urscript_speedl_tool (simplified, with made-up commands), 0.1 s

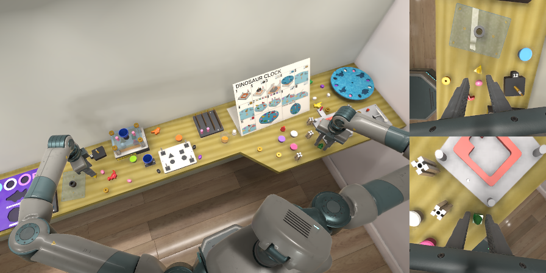R 534 1165 558, 0 100 0, 81 0 -59, 34. L -547 1100 419, 0 100 0, -55 0 83, 38. Base. Camera 2041, -3 88 47, 100 3 0

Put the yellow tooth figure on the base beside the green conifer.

right: speedl(in_tool([0.000, 0.000, 0.000, 0.00, 0.00, 0.00]), a=5)
right: rq_move(255)
left: speedl(in_tool([0.000, 0.000, 0.000, 0.00, 0.00, 0.00]), a=5)
left: rq_move(179)
set_base([0.000, 0.000, 0.00])
